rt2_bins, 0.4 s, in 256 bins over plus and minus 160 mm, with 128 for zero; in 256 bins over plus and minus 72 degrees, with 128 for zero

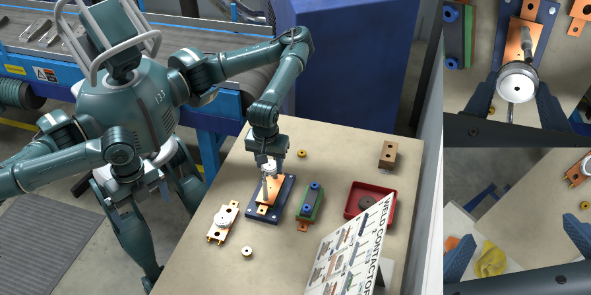R 386 -158 277, 0 0 -100, 0 100 0, 110. L 376 228 145, -6 10 -99, -87 -50 0, 48. Base. Camera 1063 -327 1076, -62 37 -69, 59 80 -11

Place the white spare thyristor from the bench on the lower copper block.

0 128 128 128 128 128 128 0 128 128 82 128 128 128 167 128 128 128
